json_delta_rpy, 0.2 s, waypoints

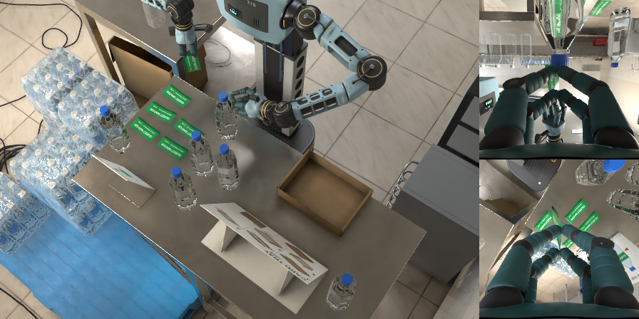R 351 -68 387, 0 0 -100, 79 62 0, 0, tips 18 -4 133, 19 11 133, -19 8 133, -19 -7 133. L 368 139 292, 0 -93 -37, 100 1 -1, 0, tips 19 5 131, 19 -9 131, -19 -7 131, -19 6 131. Base. Camera 1160 855 1840, -35 -32 -88, -60 80 -5

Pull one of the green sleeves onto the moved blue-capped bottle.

{"right": {"position": {"x": 15.6, "y": 41.6, "z": 41.6}, "rotation": {"roll": 2.2, "pitch": 1.4, "yaw": -28.5}, "thumb": {"thumb_x": 0.2, "thumb_y": 6.1, "thumb_z": -2.6}, "index": {"index_x": 0.0, "index_y": -8.6, "index_z": -3.2}, "middle": {"middle_x": 0.0, "middle_y": -8.6, "middle_z": -4.2}, "ring": {"ring_x": 0.0, "ring_y": 8.4, "ring_z": -3.4}}, "left": {"position": {"x": 0.5, "y": 0.3, "z": -0.2}, "rotation": {"roll": 0.0, "pitch": 0.1, "yaw": 0.0}, "thumb": {"thumb_x": 0.0, "thumb_y": -2.5, "thumb_z": -1.0}, "index": {"index_x": 0.0, "index_y": 3.2, "index_z": -1.1}, "middle": {"middle_x": 0.0, "middle_y": 4.1, "middle_z": -1.6}, "ring": {"ring_x": 0.0, "ring_y": -3.3, "ring_z": -1.7}}, "base": {"forward": -0.1, "left": 0.0, "turn_left": 0.0}}
